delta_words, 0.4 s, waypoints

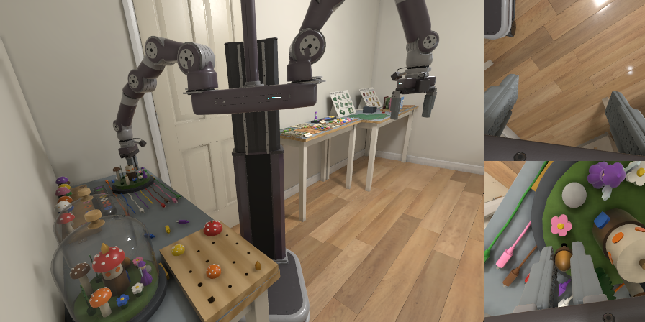R -586 352 1044, 1 100 0, -2 0 -100, 19. L 581 141 771, 0 100 0, 100 0 -8, 94. Base. Camera 1199, -3 32 95, 100 8 0

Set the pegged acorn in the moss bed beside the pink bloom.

R down 15 away 1 tipaway 0 close 5 L right 0 tipaway 0 B500500501
